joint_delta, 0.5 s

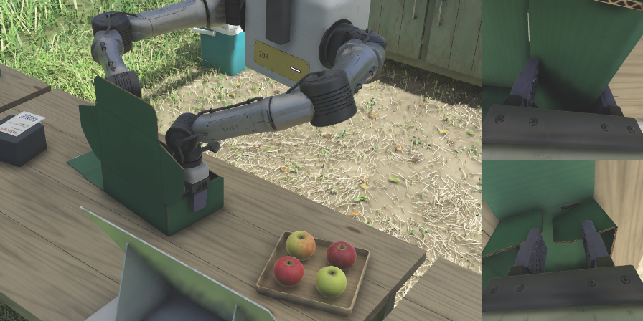R joints 85 21 -88 87 93 -93 -26, 540 -55 889, -13 0 -99, -99 -3 13, 49. L joints 103 31 -119 95 99 -68 60, 553 165 855, 0 2 -100, -2 100 2, 59. Torso joints 232. Base. Camera 1420 1267 1846, -58 -62 -54, -74 68 1

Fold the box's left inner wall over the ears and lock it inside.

R495502495502494504499501 L513467450495468460533465 T499 B500500500
